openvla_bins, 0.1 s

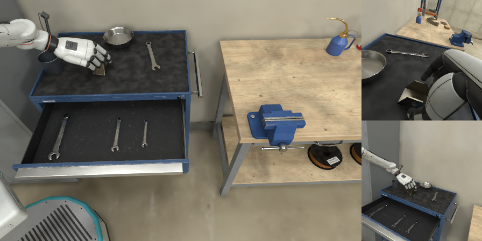R -370 -268 1036, 17 21 96, 98 2 -18, 52, tips 22 16 177, 21 117 178, 9 62 106, -14 57 94, -31 55 85. Camera 839, 0 -59 -81

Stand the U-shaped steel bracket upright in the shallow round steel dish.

129 129 132 128 128 128 98 128 128 128 128 128 128 128 128 128 128 128 128 128 128 128
